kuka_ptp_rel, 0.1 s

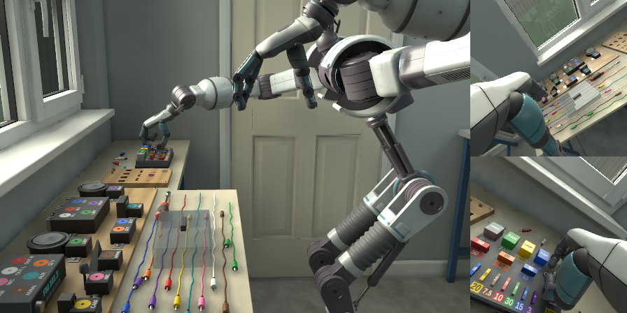R joints 90 64 -67 104 48 -57 47, 794 -361 46, 7 2 -100, 100 0 7, 4, tips 24 41 133, 27 76 135, 9 54 93. L joints 102 131 -53 128 112 -63 3, 362 582 369, 0 0 -100, -100 0 0, 119, tips 22 14 152, 30 -130 154, 6 -130 154. Torso joints 388. Base. Camera 445 1503 487, 0 -97 -25, -100 0 0

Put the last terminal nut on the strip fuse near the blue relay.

R: PTP_REL {A1 -0.22, A2 0.00, A3 -0.02, A4 0.04, A5 -0.24, A6 0.14, A7 0.16}
R: GRIP(4.1)
